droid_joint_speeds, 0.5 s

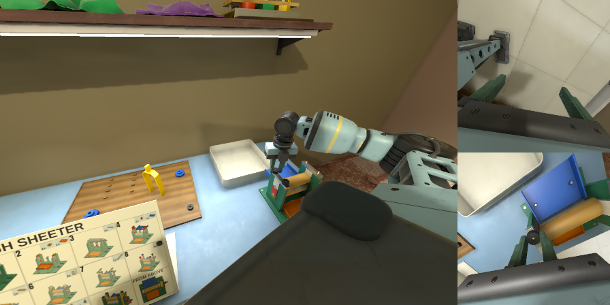R joints 67 81 -57 107 85 -91 57, 379 -479 1013, 0 0 -100, -54 -84 0, 26. L joints -5 15 -28 36 -158 17 -171, 14 323 417, -1 0 -100, 2 100 0, 110. Torso joints 505. Base. Camera 101 -49 1446, 67 -46 -59, -57 -82 0

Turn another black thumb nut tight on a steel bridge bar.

[0.04, 0.00, -0.06, 0.00, -0.01, 0.01, 1.92, 0.84, 0.00, 0.00, -0.01, -0.02, 0.01, -0.01, -0.01, 0.00, 0.002, 0.000, 0.000, 0.000]
